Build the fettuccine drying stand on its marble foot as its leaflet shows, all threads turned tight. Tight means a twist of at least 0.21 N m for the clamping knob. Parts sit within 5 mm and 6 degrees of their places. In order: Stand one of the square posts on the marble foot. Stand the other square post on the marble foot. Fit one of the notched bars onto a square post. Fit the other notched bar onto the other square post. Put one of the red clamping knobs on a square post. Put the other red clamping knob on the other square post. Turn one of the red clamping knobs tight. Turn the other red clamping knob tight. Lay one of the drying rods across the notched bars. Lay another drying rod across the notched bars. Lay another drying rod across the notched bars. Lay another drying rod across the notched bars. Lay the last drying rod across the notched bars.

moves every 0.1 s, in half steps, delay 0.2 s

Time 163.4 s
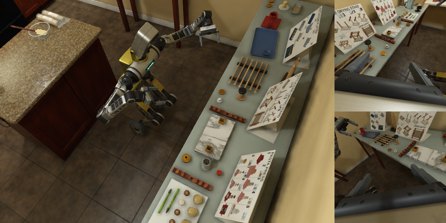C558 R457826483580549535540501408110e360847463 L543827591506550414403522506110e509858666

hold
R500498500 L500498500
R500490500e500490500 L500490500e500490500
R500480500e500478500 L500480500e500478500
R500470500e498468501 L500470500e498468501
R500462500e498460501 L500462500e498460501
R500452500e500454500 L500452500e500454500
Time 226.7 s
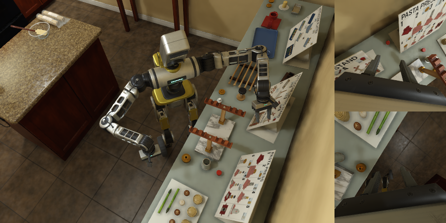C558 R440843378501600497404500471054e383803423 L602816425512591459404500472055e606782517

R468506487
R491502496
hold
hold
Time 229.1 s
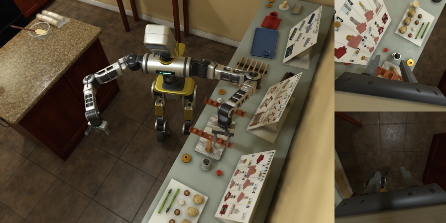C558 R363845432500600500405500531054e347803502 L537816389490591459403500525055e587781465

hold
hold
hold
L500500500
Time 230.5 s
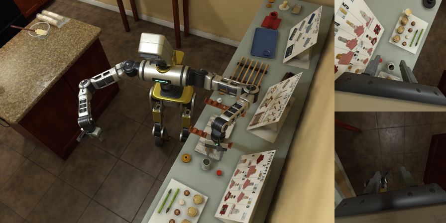C558 R353845415500600500406500535054e340803485 L525816364488591460405500530055e579782438

B550499485
B539499488
B526500493
B511500497
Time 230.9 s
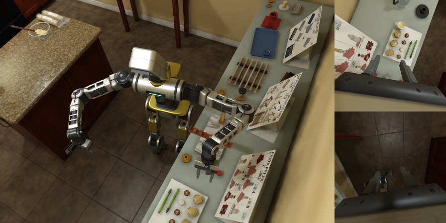C558 R342845399500600501408500539054e333803469 L512817340486591461406500534055e569782412

B501500505
B498500517
B499500531
R502500496 L503502498 B500500544
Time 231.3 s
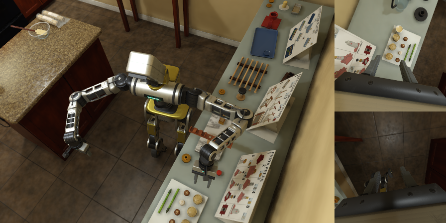C558 R344845394500600500407500537054e332803465 L515816340487591460405500531055e569782411

B501500555
R502500499 B501500564
L501500502 B501500570
B500500574
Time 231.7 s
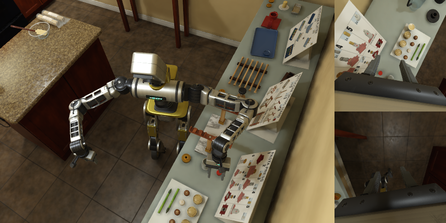C558 R361845375500600500402500521054e336803445 L539817351494591458401500515055e579782430

B500500576
B500500575
B500500572
B500500566
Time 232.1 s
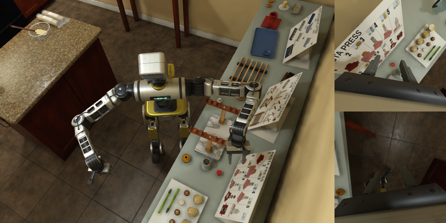C558 R387845356500600500400500498054e348803418 L566817372503591458400500492055e588782458

B500500558
B500500547
L499500498 B500500535
R498500501 B500500522
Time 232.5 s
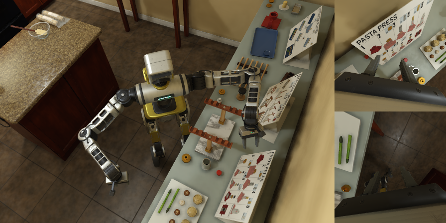C558 R407845346500600500401500483054e361803400 L582817389510591459403500478055e590782481

L498500497 B500500510
R496500500
R497500499
hold
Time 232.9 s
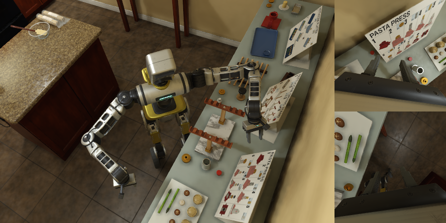C558 R412845344500600500402500479054e364803396 L585817394511591459404500474055e590782486

L500500500
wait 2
B500500497
B500500489
B500500478
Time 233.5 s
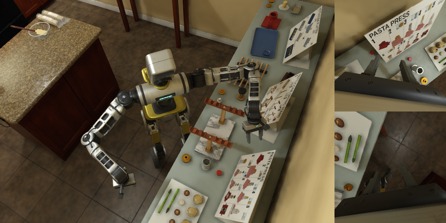C558 R411845345500600500402500480054e364803396 L584817393511591459403500474055e590782485

R497500499 L499500498 B500500467
B500500456
R498500501 L499500498 B500500446
R498500501 L497500499 B500500437
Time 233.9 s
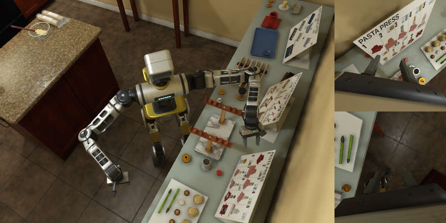C558 R399845349500600500401500489054e356803406 L576817382507591458401500483055e590782473

B500500431
R498500501 B500500426
B500500423
L499500498 B500500421
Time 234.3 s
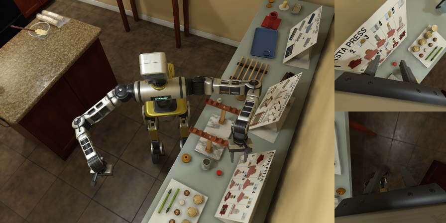C558 R373845364500600500400500509054e343803428 L553817361499591458400500503055e585782447

B500500421
B500500423
B500500427
B500500433
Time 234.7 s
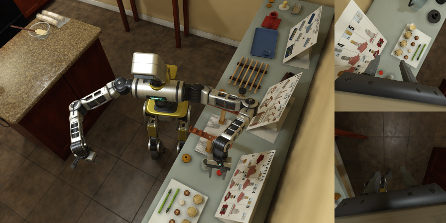C558 R348845388500600500405500532054e333803457 L522817342489591459403500526055e573781418

L501500502 B500500440
B500500449
L503500501 B500500459
R502500499 B500500469
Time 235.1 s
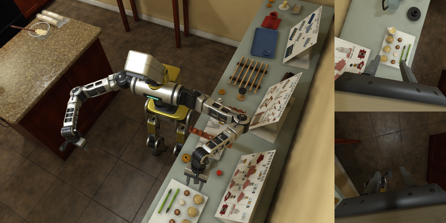C558 R333845410500600500413500549054e331803480 L496817333482591462410500543055e560782399

B500500480
R501500497 L503500501
R501500497 B494500499
B483500500
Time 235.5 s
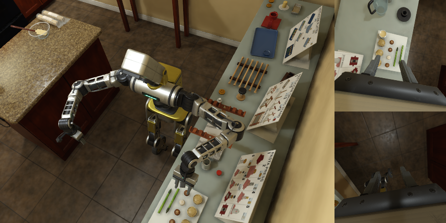C558 R329845418500600500416500554054e331803488 L486817331480591463413500549055e555782392

B471500499
L503496505 B460500499
B450500499
B443500498
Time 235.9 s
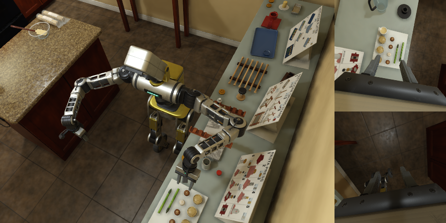C558 R334845427500600501416500554054e336803498 L491817341479591463413500549055e560782402

B438500498
B435500498
B433500498
B435500498
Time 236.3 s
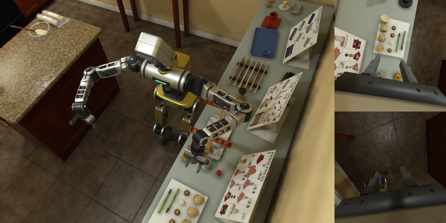C558 R346845451500600500416500555054e349803522 L503817364479591463413500550055e572782425

B440500499
B446500499
B454500499
B463500499
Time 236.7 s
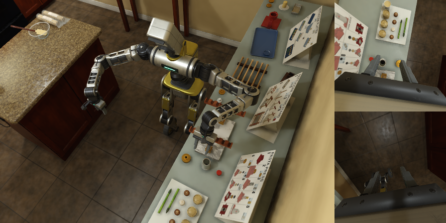C558 R358844475500600500417500555054e361803545 L515816387479591463413500550055e584782448

B474500499
B486500499
hold
L498502497
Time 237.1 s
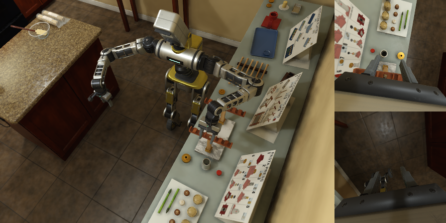C558 R364844486500600500417500555054e367803557 L521816398479590463414500550055e589782458

hold
hold
hold
hold
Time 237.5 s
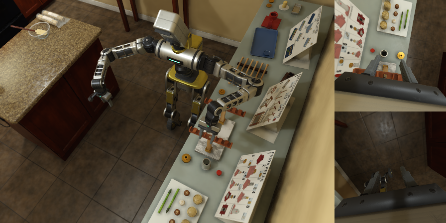C558 R364845486500600500417500555054e367803556 L520817397479591463414500550055e589782458

hold
L529506508500494500500
L558510518500488500500
L581514525500484500500
L592518528500480500500
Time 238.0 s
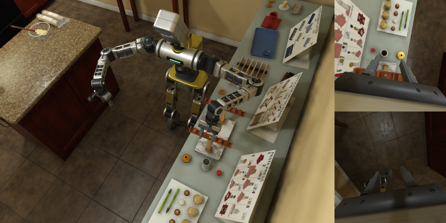C558 R363845486500600500417500555054e367803556 L524817398480591463412500548055e593784461

L598522529500476500500
L599524528500474500500
L597530525500472500500
L596536523502470499500
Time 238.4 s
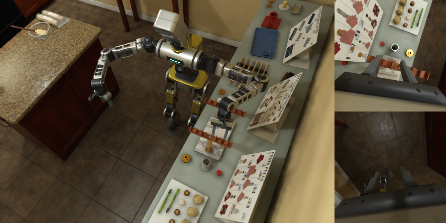C558 R364845486500600500417500555054e367803556 L547822405487590459405500531055e603793475

L594540519502470499500e523540564
L593544518500472500500
L588552514500472500500
L586560510502470499500
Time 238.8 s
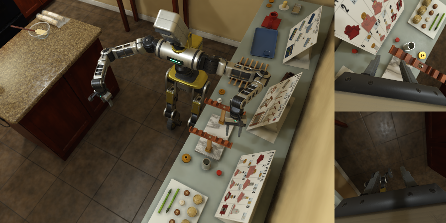C558 R364845486500600500417500555054e367803556 L564829409495591458401500512055e608801489

L581566502500472500500
L576570498499474498500e504516533
L572574495499474498500e501512521
L568574489500476500500e500508512
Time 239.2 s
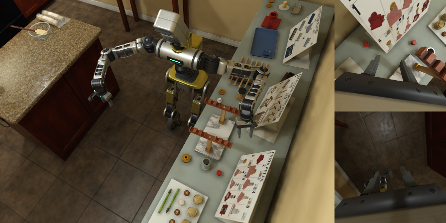C558 R364845486500600500417500555054e367803556 L585844410505591458401500489055e610805499

L569574483500482500500e499504503
L571570478500486500500e499504494
L568560472
L561550469499498498500
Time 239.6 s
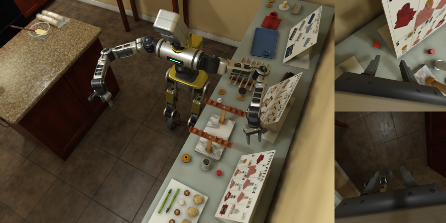C558 R364845486500600500417500555054e367803556 L600860407510591459403500475055e610806500

L550540471
L541532475
L534524475
L530520477e493498474
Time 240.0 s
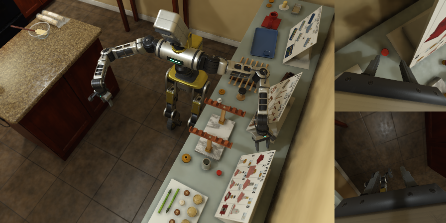C558 R364845486500600500417500555054e367803556 L610869402511591459404500474055e609804494

L521512485e495502484
hold
hold
hold
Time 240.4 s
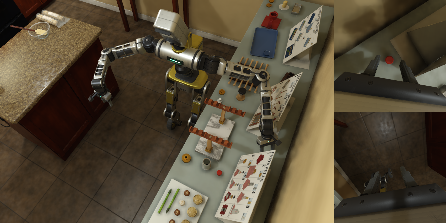C558 R364845486500600500417500555054e367803556 L616873398511591459403500474055e608804490

L496528498500500500490e498486485
L492556495500502500500e493472466
L493566497e489466455
L497562499501502502500e484470451
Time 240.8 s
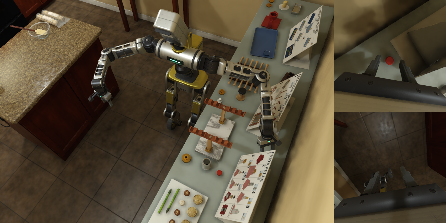C558 R364845486500600500417500555054e367803556 L615877398511591459403500474045e608801487

L501550502e484478458
L503536501e486488469
L500518500e492494484
L500506500499500498500e497496495
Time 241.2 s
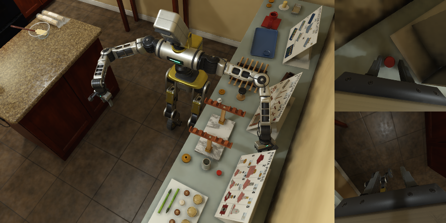C558 R364845486500600500417500555054e367803556 L615889398510591459403500475045e604796477

hold
hold
hold
hold
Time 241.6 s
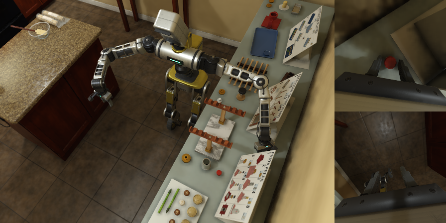C558 R364845486500600500417500555054e367803556 L615890398511591459403500475045e604796477

L500498500500500500460
L500498500500500500460
L500500500500500500467
hold
L498492501
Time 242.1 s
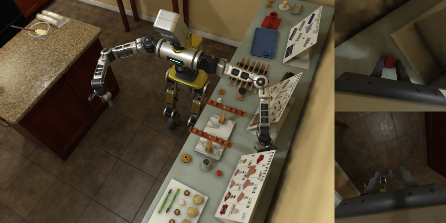C558 R364845486500600500417500555054e367803556 L615890398511591459403500475031e604796477

L497474502
L493460504501500502500e516498530
L485458509e514492531
L467462523e517492539
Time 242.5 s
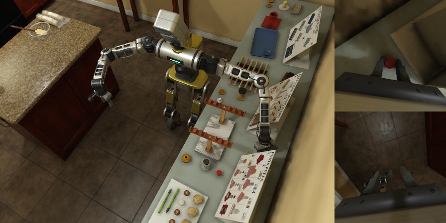C558 R364845486500600500417500555054e367803556 L614887398511591459403500475031e606796481

L446462534
L433458544
L425452546
L438438533
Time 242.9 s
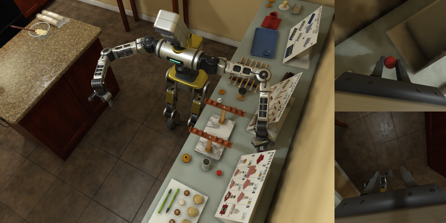C558 R364845486500600500417500555054e367803556 L606878403511591459403500475031e609795491

L465416505e506506529
L487400487
L496394479
L496396482500502500500
